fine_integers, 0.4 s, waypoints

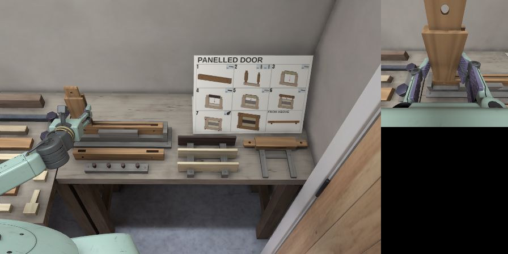R 774 -10 175, 89 -16 -42, -18 -98 0, 59. Base. Camera 2 -228 1078, 58 -13 -81, -18 -98 2
77446,-959,17501,25531,-2279,16371,5926,0,0,0

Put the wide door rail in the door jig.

77445,-959,17301,25620,-2313,16287,7426,21,-28,-1
